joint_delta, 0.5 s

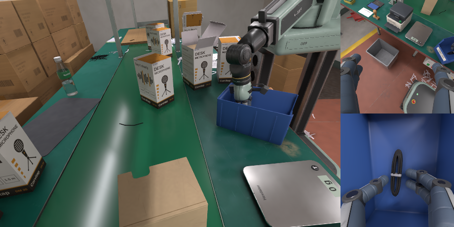R joints 56 69 11 9 -80 -22, 280 -445 784, 2 24 -97, 80 -58 -13, 31, tips 0 -25 146, 12 23 147, -12 23 147. L joints -6 104 9 33 -78 40, 549 -16 1102, 35 -58 -74, -84 -54 2, 126, tips 0 75 145, 12 -74 147, -12 -74 147. Torso joints 665. Camera 848 -739 1210, -83 0 -56, 5 100 -8

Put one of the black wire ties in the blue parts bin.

R506557501493409507501t500500500i500500500m500500500
